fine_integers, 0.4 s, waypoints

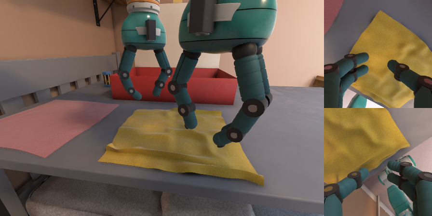R 360 -23 875, -1 0 -100, -57 -82 1, 29, tips 0 -24 146, 12 23 147, -12 23 147. L 494 90 879, -1 0 -100, 55 -84 -1, 30, tips 0 24 146, 12 -23 147, -12 -23 147. Base. Head 8 22. Camera 190 13 963, 92 13 -37, 14 -99 0
35970,-2265,87505,29919,-9414,-70,2943,0,-2361,14593,1151,2318,14654,-1151,2266,14675,49363,9036,87867,-30033,-8987,157,3020,0,2429,14574,1151,-2282,14657,-1152,-2320,14656,0,0,0,1380,3838

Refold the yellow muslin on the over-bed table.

36316,1544,84995,31289,-2474,-132,2920,0,-2372,14591,1152,2329,14648,-1151,2278,14670,53678,4710,85068,-31303,-1988,85,2995,0,2400,14570,1151,-2293,14651,-1151,-2248,14648,5,2,0,1385,3836
